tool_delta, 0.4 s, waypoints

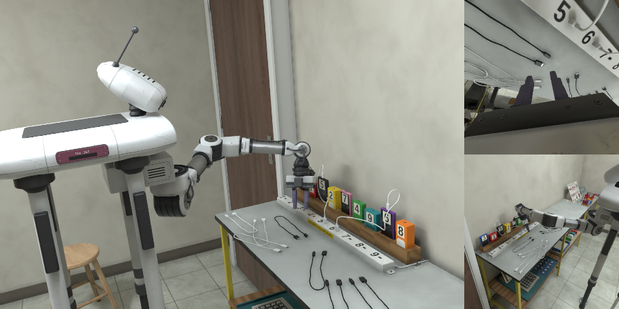R 205 702 1758, -12 95 -30, 92 -1 -40, 34. Base. Camera 822, -2 26 97, 100 10 0

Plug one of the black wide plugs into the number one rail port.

R484492515477474450500 B500500500
